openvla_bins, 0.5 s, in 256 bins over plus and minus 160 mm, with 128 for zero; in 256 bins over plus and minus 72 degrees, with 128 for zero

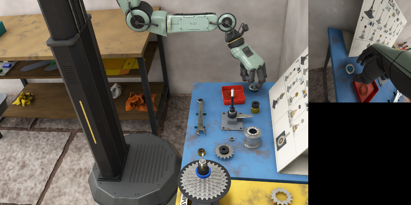R 399 -88 1305, 13 76 64, 58 46 -67, 43, tips 19 25 149, 31 87 150, 8 87 150, -14 48 80. Base. Camera 1679, -14 -77 -62

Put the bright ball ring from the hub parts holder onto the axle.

137 129 137 128 128 128 108 128 125 128 128 132 128 128 131 128 128 128 128 128 128 128
